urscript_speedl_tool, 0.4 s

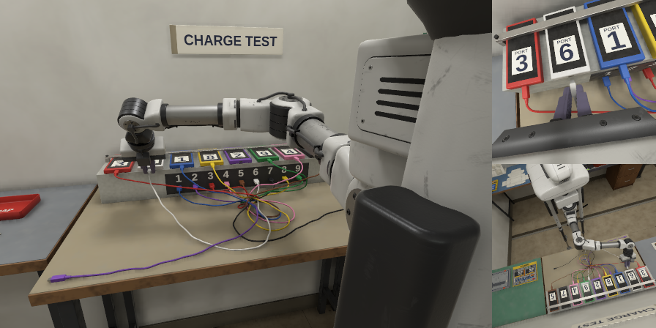R -292 291 779, -13 81 57, 97 0 23, 11. Base. Camera 410, 0 33 94, 100 0 0

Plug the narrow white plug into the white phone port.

speedl(in_tool([0.027, 0.000, 0.020, 0.00, 0.00, 0.00]), a=5)
rq_move(255)
set_base([0.000, 0.000, 0.000])
